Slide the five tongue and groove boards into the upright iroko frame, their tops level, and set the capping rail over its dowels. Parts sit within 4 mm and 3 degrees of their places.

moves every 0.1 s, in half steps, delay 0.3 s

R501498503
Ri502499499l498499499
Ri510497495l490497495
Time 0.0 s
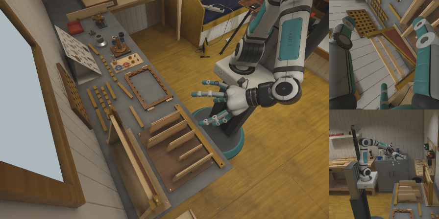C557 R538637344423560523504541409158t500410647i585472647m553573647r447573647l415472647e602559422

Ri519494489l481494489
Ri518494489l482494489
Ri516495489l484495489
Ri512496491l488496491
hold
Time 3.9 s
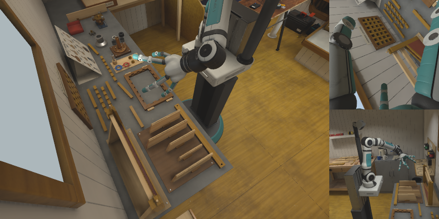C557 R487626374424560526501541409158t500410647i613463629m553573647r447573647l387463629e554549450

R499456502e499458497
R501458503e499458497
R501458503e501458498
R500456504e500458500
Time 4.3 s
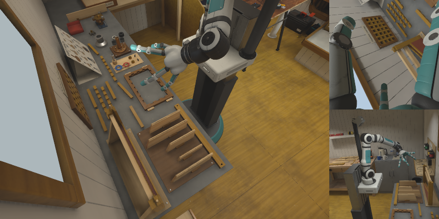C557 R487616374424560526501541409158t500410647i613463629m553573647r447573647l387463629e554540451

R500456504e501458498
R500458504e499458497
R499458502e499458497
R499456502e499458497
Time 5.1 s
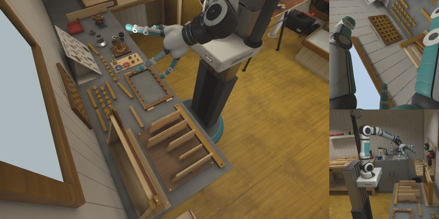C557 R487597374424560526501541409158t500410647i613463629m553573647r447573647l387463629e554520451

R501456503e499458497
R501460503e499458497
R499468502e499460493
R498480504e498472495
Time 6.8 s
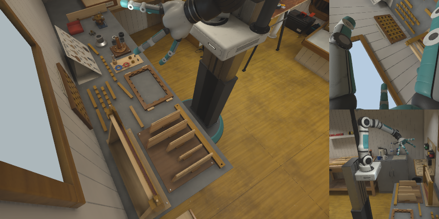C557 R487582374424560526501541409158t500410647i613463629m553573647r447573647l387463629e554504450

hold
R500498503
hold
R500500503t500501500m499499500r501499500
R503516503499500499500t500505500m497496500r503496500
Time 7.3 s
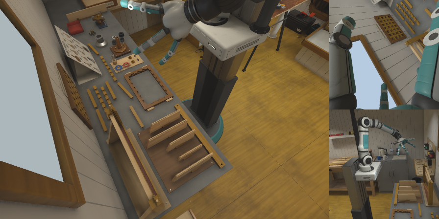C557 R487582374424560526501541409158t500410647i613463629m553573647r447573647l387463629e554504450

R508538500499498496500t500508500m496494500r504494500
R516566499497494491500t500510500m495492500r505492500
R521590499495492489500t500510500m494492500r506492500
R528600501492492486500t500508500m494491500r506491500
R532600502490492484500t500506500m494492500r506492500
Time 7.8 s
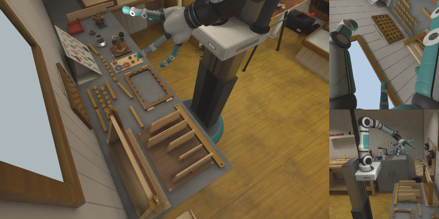C557 R488588374425561524503540408151t500417647i613463629m549568647r451568647l387463629e554505449

R534598503490490481500t500505500m494491500r507491500
R537598503489490480500t500506500m493491500r507491500
R538598505486488477500t500506500m493491500r507491500
R541596505483488477500t500507500m493491500r506491500
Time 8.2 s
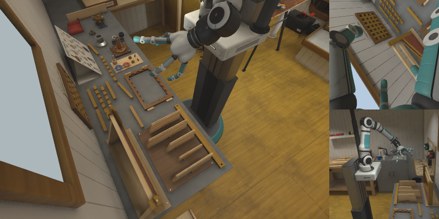C557 R495610373430570516512534407128t500427647i613463629m542557647r458557647l387463629e553506444

R541596508483488477500t500508500m494491500r506491500
R542594509483488477500t500508500m493491500r507491500
R542594509485486476500t500509500m493491500r507491500
R544594508485486476500t500508500m493490500r507490500
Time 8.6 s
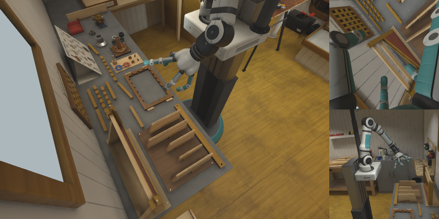C557 R503632373441581504525522406105t500435647i613463629m534547647r466547647l387463629e553507440

R542594509486488480500t500509500m493490500r507490500
R542594509489488483500t500509500m493490500r507490500
R541588511493488484500t500510500m496494500r505494500
R538582511497490486500t500511500m496495500r504495500
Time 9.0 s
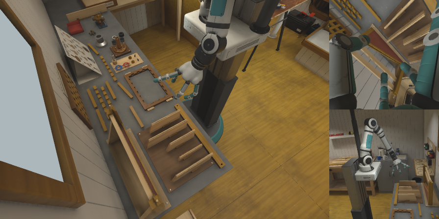C557 R514655374457590488537505407077t500446647i613463629m525534647r475534647l387463629e550510430

R535584511502490490500t500512499m497496499r503496499
R535588508502490493500t500512500
R534594506503490494500t500506498m496495498r504494498
R531598509503492494500t500501500m500499500r500499500
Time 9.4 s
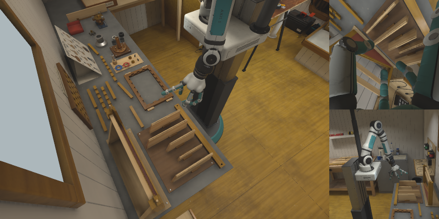C557 R523675375467593484544500410056t500460647i613463629m520527647r480527647l387463629e548519414

R525586509503494494500t500501500
R517570509501496496500t500506499m498497499r502497499
R510550507500498497500t500517493i497501503m491489494r509489494l503501503
R506532506t500500501i500500499m500501500r499501500l500500499
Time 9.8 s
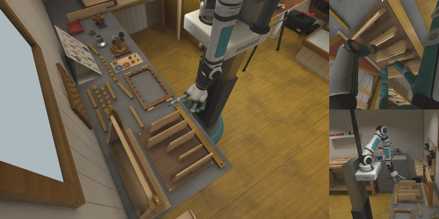C557 R530695377472595485550501413048t500465646i613463629m518525646r482524646l387463629e548534396

R503516503t500496502r497505502
hold
Ri504499496l496499496
Ri504499496l496499496
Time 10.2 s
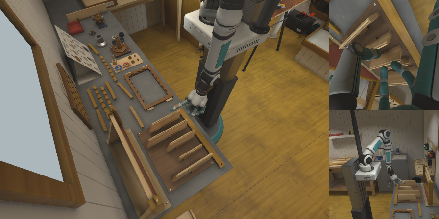C557 R531703377473595485550500414035t500474644i611464631m514520644r485520644l389464631e548541391

hold
hold
R501498504
R501496504
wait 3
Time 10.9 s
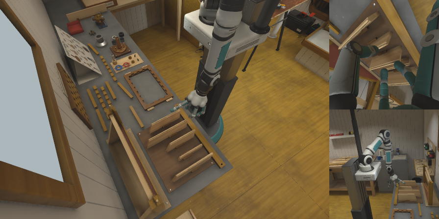C557 R531704377473595484550500414047t500469646i610464632m518525646r482526647l390464632e548542390

R492526500500498500500t500502500i503499497m499499500r501498500l497499497
R483556497t500504500m498497500r503496500
R480576494t500504500
R482580493t500504500m498497500r503496500
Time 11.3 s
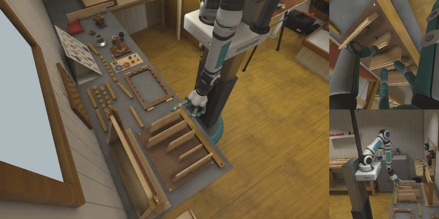C557 R531705377473595484551500414046t500469646i610464632m518525646r482526647l390464632e547544389

R485578495500498500500t500504500m498497500r503496500
R489568497t500504500m498497500r503496500
R494548500t500504500m498497500r503496500
R499528501t500504501m498497501r503496500
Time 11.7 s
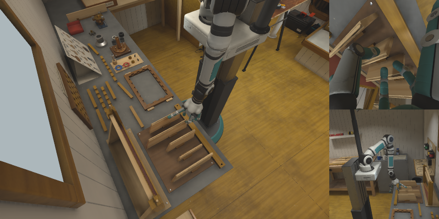C557 R527720375473595485551500414038t500473646i610464632m516522646r485521647l390464632e544557383

Rt500504501m498497501r503496500
R500502503t500505500m497496500r503495500
Rt500506500m497495500r503495500
Rt500506500m497495500r503495500
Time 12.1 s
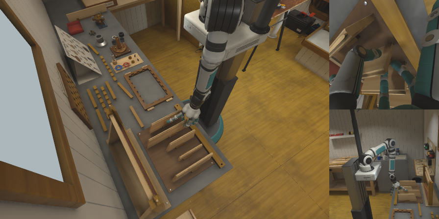C557 R526730375473595485552501414028t500478647i610464632m514519647r488517647l390464632e541568379

Rt500506500m497495500r504495500
Rt500506499m496495499r504495499
Rt500501499m496495499r501499499
R500494503t500502499m499499500r502497499
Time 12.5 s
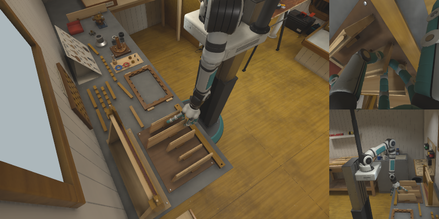C557 R526730375473595484552500414015t500486647i610464632m510513647r492512648l390464632e541569379

R497480500t500508496i502499498m497496497r504493496l498499498
R492460497500500497500t500515492i499500501m495492494r507489493l501500501
R483438491501500496500t500518490i496501504m493489492r508486491l504501504
R476424487503500494500i494502505l506502505
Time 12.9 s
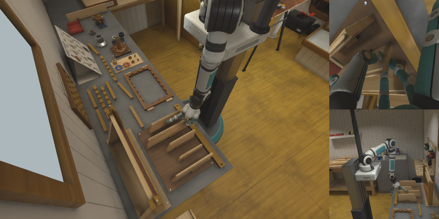C557 R526729375473595484552500414012t500486648i610464632m508511647r493511648l390464632e541569379

R478428485507500496500t500516490i493502505l507502505
R483442486509500497500i494502505l506502505
R490460484508500500500i494502504r507486491l506502504
R496472484507500502500i494502504m495489494l506502504
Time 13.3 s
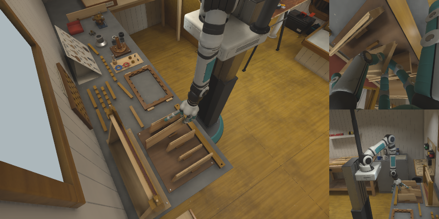C557 R522716372477596486552500414009t500488647i605466636m507511646r494510647l395466636e538556384

R499478487508500503500
R500480489507500502500i496501502l504501502
R500482489507500502500
R499482487508500503500i497501502r506485491l503501501
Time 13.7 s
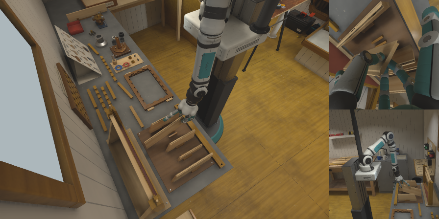C557 R520708368477597493552506415009t500488647i597468641m507511646r494510647l403468641e538547389

R497482486508500503500i497501502m496489494l503501502
R499480482510500502500l504502502
R499474479513502502500i499501500
R498468472514502500500
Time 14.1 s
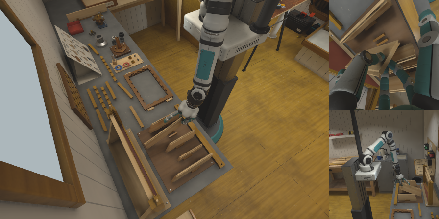C557 R519704365475597499552512415008t500488647i594469643m507511646r494510647l406469643e540545390

R488456467513502496500i500501500r505485491l502501501
R477446461511502492500i497501501
R464440460510502487500
R455442460509504486500
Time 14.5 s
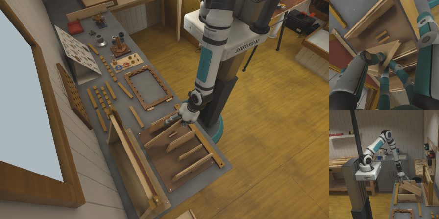C557 R519699360475597507551519416008t500488647i593470644m507510646r494510647l410471645e541543391

R455452465507504487500
R464466474504502490500
R479482487503500494500m497489494r504484491
hold
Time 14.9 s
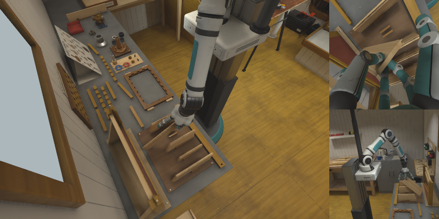C557 R510687351485598515550521416008t500488647i589471645m507510646r494510647l411471645e537540394

R500498503
hold
Rt500520487i501500500m496487492r506482488l499499499
R500496503t500529478i502499499m491480485r511475481l498499499
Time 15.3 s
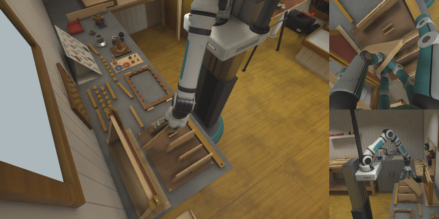C557 R507684348488598517551521416008t500488647i589471645m507510646r494510647l411471645e533541395

R499492501500502500500t500531475i501500500m489478483r513473478l499499499
R499480499499504499500t499532474i499500500
R497468497500508497500m490478484l501500500
R494450497497512494500t499531475
R489434497495518489500
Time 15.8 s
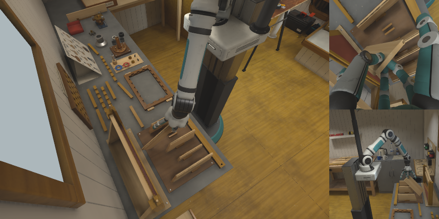C557 R506683347489598517550520416007t500488647i591471645m506510645r494510647l410471645e533540395

R482420498492524486500
R476416498492528483500
R476418493490530481500t499531475r511472478
R478422483490532481500
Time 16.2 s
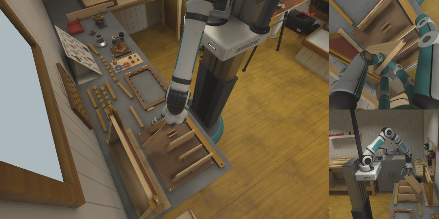C557 R505672346497599516542515410007t500488647i589471645m506510645r494510647l411471645e532535399

R482426470493532484500
R485428459496532484500
R487430446499532484500t499531475m491478485
R487432440500532483500
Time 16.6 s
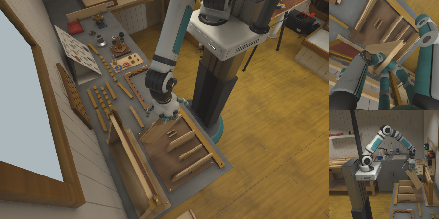C557 R500655343513599508521505402007t500488647i589471645m506510645r494509647l411471645e529529408

R486436439500532483500
R486438439499534484500
R484438440496534484500
R485438442496534484500
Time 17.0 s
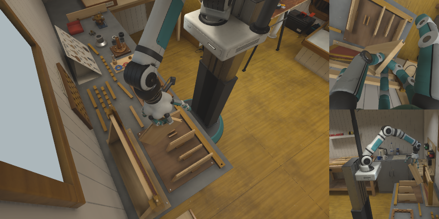C557 R498641330526596503498503400007t500488647i589471645m506509645r494509647l411471645e526530408

R485440445493532484500t499531475m492478485
R487442446493532484500
R484440449493532484500
R485442450492534486500
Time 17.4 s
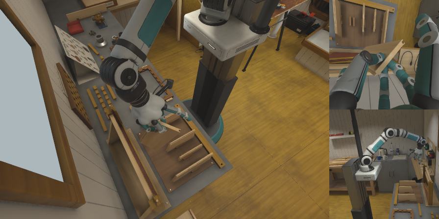C557 R494628316537593493473503404007t500488647i589471645m506510645r494509647l411471645e522536404

R487442454490534487500
R489442457490532487500
R491440462489532486500t499532474m493478485r510472478
R489438463488534487500
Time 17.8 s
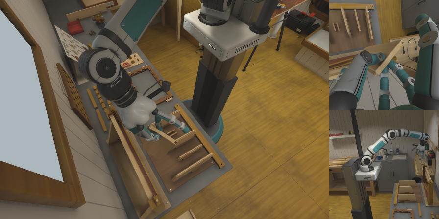C557 R491614303544587476448503414007t500488647i589471645m506509645r494509647l411471645e518540403

R486436466487534490500
R485440467487532490500
R476452470487528490500
R468466473490524493500t499532474m494478486r510472479
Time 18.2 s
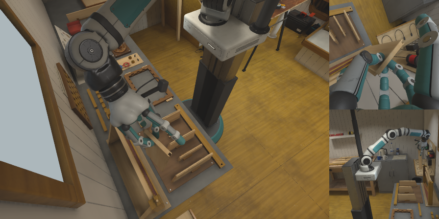C557 R488602293543580459429502429007t500488647i589471645m506509645r494509646l411471645e517539404

R468484478492520494500
R473492487492516497500
R479496493
R485496495496504499500
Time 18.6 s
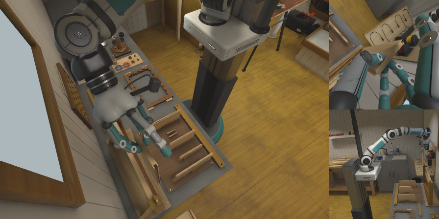C557 R483594287540575447418502442007t500488647i589471645m507509645r494509646l411471645e516540404

R489498497
R494496500
hold
R501498504
